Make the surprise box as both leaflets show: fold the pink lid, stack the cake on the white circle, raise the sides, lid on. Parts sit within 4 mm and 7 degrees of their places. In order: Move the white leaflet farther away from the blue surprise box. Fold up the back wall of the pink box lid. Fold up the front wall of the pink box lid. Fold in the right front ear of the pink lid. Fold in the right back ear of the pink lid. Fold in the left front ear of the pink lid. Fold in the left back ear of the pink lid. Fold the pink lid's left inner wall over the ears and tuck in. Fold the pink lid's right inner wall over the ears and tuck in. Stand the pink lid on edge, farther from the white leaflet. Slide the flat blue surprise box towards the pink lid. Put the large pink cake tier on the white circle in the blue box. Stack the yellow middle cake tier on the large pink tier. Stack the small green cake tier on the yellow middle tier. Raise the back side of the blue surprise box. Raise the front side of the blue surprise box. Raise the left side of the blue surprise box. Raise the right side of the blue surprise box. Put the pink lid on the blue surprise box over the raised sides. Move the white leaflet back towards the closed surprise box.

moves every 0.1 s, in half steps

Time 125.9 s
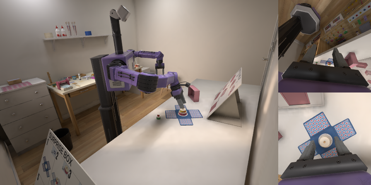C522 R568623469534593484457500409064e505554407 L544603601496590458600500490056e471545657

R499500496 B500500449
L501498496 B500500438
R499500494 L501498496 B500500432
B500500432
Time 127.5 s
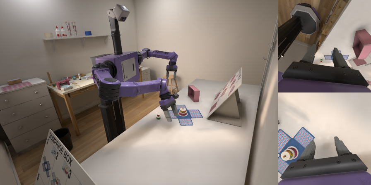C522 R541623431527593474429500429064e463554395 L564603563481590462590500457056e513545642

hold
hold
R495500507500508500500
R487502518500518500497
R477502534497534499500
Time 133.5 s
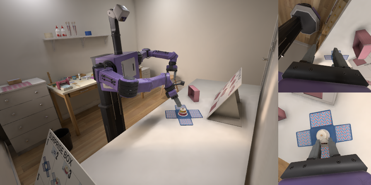C522 R561620468543590498496500400027e482557407 L564603563481590462590500457056e513545642

R519492506500474500500
R510496502502486499500
hold
hold
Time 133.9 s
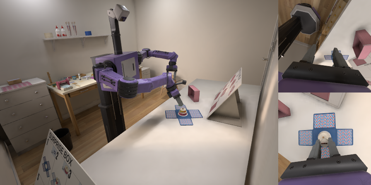C522 R563619468544590502505500400027e482558406 L564603563481590462590500457056e513545642

R500500500
hold
R501502502
R511510504
R522520507500502500500
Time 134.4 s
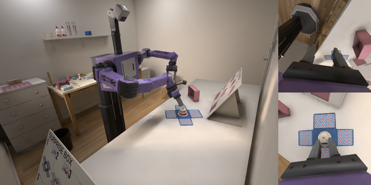C522 R564620468544590502505500400027e482558407 L564603563481590462590500457056e513545642

R527530509
R526534507
R516532505
R508528503e505520509
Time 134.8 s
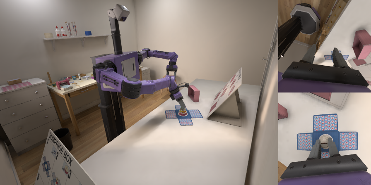C522 R568625470543590502504500400027e485560410 L564603563481590462590500457056e513545642

R501522502
R500516500
hold
hold
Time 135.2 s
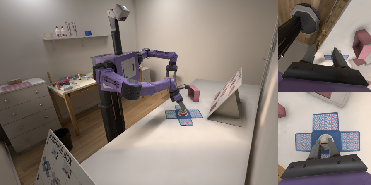C522 R568628470544590502504500400027e486562410 L564603563481590462590500457056e513545642

hold
hold
R497500499500500500523 L506504481500498500495
R499496498 L517510458500496500485
R500486500 L530522422501492497500
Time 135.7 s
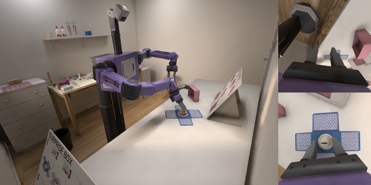C522 R568628470544590502504500400050e485562410 L565603562482590461591500458041e516546641

R502474499 L542530393503490496490
R500454500 L549534372502488495500
R501442497500502500500e499474494 L552534364500486496491
R503450487502508504500e496482493 L554534363499484494500
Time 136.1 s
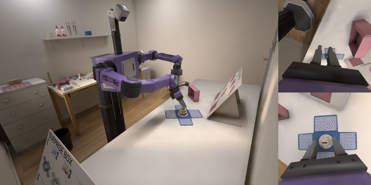C522 R568621469544590502504500400050e485559410 L573609541486591462593500464022e533552631

R505470475506516508500e497486495 L554534363499484494490
R505490466514530515500e498490496 L554536363501486493500
R504498464522542520503e499494498 L553536361501486493494
R501504466526550525500 L555534360501486493500
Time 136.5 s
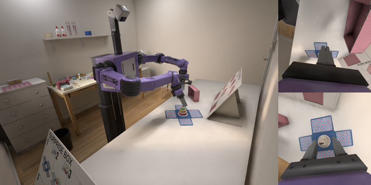C522 R568618465538593502489507401053e485557409 L582615518491592461596497472002e548559614

R496506471530554528500 L554534363501484493495e558534376
R495508476530556528500 L554534363499484494500e549532370
R495508480530556528500 L554534363499484494500e538528367
R495510482528556528500 L554534363499486494500e528522360
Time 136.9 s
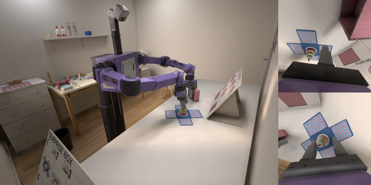C522 R568619460524597509456519412053e485557409 L591622495496592461598495480000e557564592

R494510483528556528500 L555534365501486493500e516518355
R495510485527556527500 L549532375501486493500e505516359
R493512486527556527503 L543528391501488493500e494510373
R493512486529556526500 L532520417500490496500e489508398
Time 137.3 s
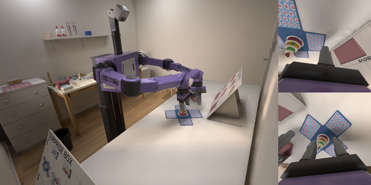C522 R567621457513597519426522436056e486557409 L599627473502593462599493487000e559567567

R494512488530556528500 L523512444
R495512487530556528500 L514506470
R495514487528554528500 L508502489498498496500
R496516484527554527500 L504500498
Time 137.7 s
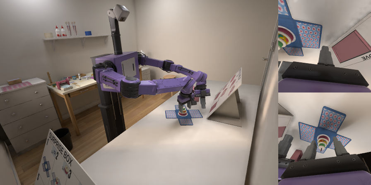C522 R566623455506594533407517468056e485559409 L602629465503592462599492490000e557567558

R495516482527554527500e487520493
R496518479526552525500
R498520479524546521500
R499520480519534515500
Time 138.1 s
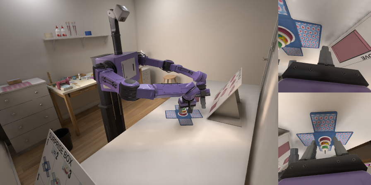C522 R565626452504590544400506497056e483562408 L602629466505592462599491490000e558568558

R500518482512522510500
hold
R499506494
R499502498
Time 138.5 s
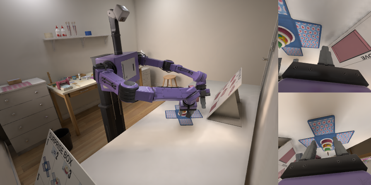C522 R565628450505587550401500510056e482563407 L602629465505592462599491490000e558568558

hold
hold
hold
Re497520504
Re492540506
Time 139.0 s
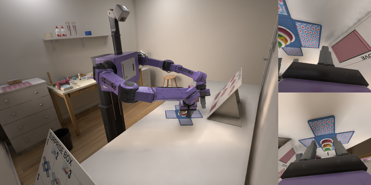C522 R565629449505587550400500510056e482564407 L602629466505592462599491490000e558567558

Re489554510
R500500500e491556513
Re493556517
Re493556522
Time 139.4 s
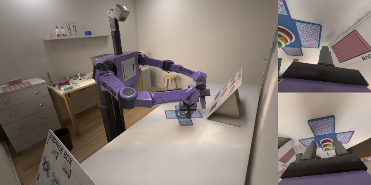C522 R565628449505587550400500510056e480573409 L602629465504592462599491490000e557567558

Re495556525
Re496544522
hold
R500500500
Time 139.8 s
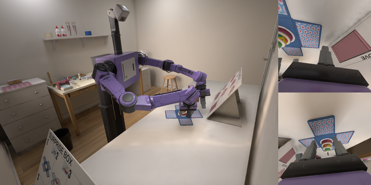C522 R565629449505587550400500510056e479581413 L602629466505592462599491490000e557567558

hold
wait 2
Le505484497
Le507474496
Le508464498
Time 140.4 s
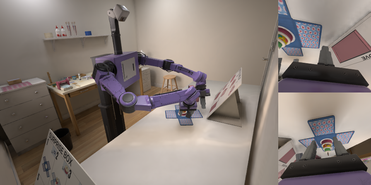C522 R565629449505587550400500510056e479581413 L602629465504592462599491490000e558565558

Le507464496
hold
hold
hold
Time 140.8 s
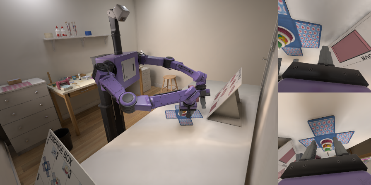C522 R565629449505587550400500510056e479581413 L602629465505592462599491490000e559561558

hold
R498530501500502500500 L497514504
R496556502 L496526506500502500500
R497562504 L497528508
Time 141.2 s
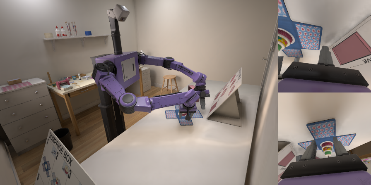C522 R565632450505587550401500510056e479582414 L602631466504592462599491490000e559562558

R499546503500502500500e497520513
R499528503e498516510
R498518501
R498512501
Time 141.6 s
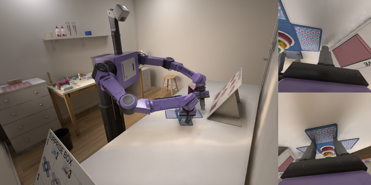C522 R565638450506587550401500511056e479585415 L602633467504592461599491489000e559562558

hold
hold
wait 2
L499520498
L499536498
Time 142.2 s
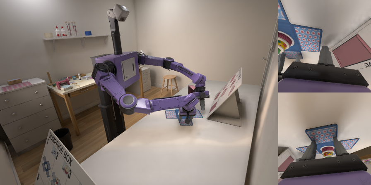C522 R565638450506587550401500511056e479585415 L602634467504592461599491489000e559563558

L499542498
L497528499
L494516501
L490508503
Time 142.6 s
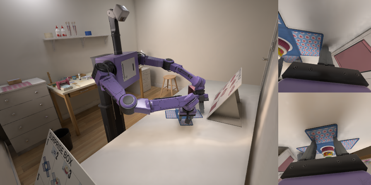C522 R565638450506587550401500511056e479585415 L601639467504592461599491489000e558565557

L490504503
L489502501501502502500
L493498499
L493494499
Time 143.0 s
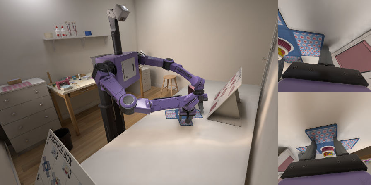C522 R565638450506587550401500511056e479585415 L600639467504592462599491489000e558565558

L492482497
L491472496
L485460496
L479452497
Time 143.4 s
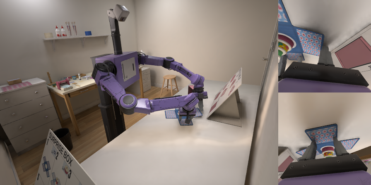C522 R565638450505587550401500511056e479585415 L599634467504592462599491489000e559562560

L468446498
L457444499e509468531
L445448501e507470537
L434456502e506472535
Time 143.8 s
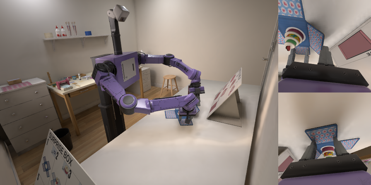C522 R565638450505587550401500511056e479585415 L592624468505592462599490489000e561556565

L426470504e506474529
L423486503e503480528
L428502505e502488521
L437506505e501496515
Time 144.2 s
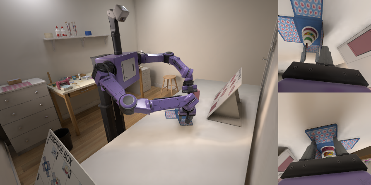C522 R565638450506587550401500511056e479585415 L581621469504592462599491489000e561552570

L449510506501500502500
L463510503
L502502499
L545494495
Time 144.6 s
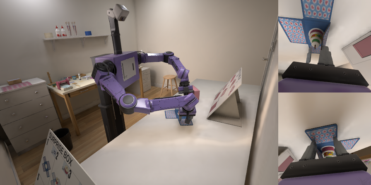C522 R565638450506587550401500511056e479585416 L576622469504592462599491489000e561552571

L580496491
L595502488e497516468
L591492490e498516465
L579478496500498500500e497508477
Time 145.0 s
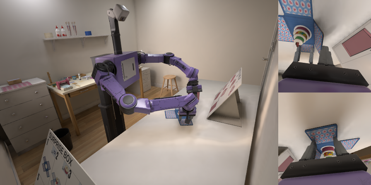C522 R565638450506587550401500511056e479585416 L590621468503593462599492488000e561553567

L544480529505488506500
L508494565511478512500
L483510594514470515500
L471518602517468516500
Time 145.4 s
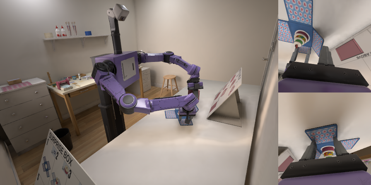C522 R565638450506587550401500511056e479584416 L592619479502595468600498501000e561551571

L465524599519466515500e499486565
L459530592521466514500
L457536587523464511500
L454538582525464510500
